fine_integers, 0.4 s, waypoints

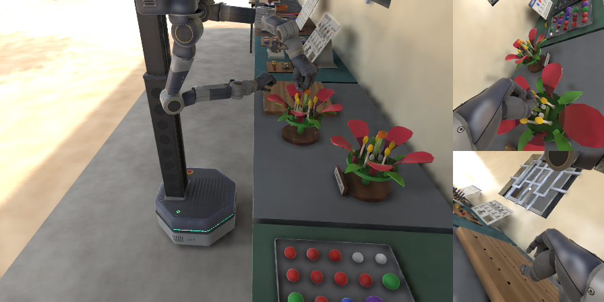R 426 75 935, 59 49 -64, 47 43 77, 15, tips 15 26 125, 15 68 125, 7 43 74, -10 40 66, -22 39 59. L 526 -233 1043, 3 -3 -100, -66 75 -4, 0, tips 35 -65 102, 21 -42 63, 6 -40 64, -10 -37 59, -22 -38 54. Base. Camera 318 -1313 1519, -7 81 -58, 100 8 -2
42587,7478,93506,10453,23298,10745,1520,1478,2552,12458,1497,6823,12514,652,4322,7408,-1014,4041,6610,-2157,3945,5933,52585,-23296,104332,-11064,29204,-567,0,3458,-6504,10158,2058,-4197,6342,596,-3979,6376,-987,-3718,5858,-2203,-3776,5441,0,0,0

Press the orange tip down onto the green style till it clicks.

42569,7458,93508,10454,23304,10735,1529,1495,2547,12456,1483,6843,12512,637,4387,7336,-1016,4047,6627,-2131,3937,5871,54420,-22927,109463,-11266,29351,55,0,3454,-6510,10148,2069,-4233,6326,600,-3983,6367,-991,-3727,5848,-2161,-3791,5468,3,-3,0
